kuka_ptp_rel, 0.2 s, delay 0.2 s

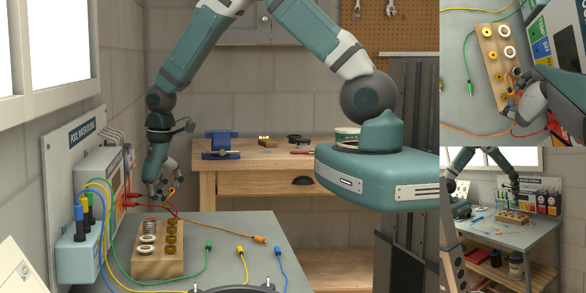R joints 35 37 107 33 -58, 425 -277 131, -51 -27 -82, 76 30 -57, 3, tips 18 34 106, 18 59 107, 6 45 63. Torso joints 757. Base. Camera 595 979 463, -22 -96 -17, -97 23 0

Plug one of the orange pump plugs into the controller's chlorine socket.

PTP_REL {A1 -0.92, A2 0.03, A3 0.99, A4 -3.70, A5 -10.86}
GRIP(0.0)
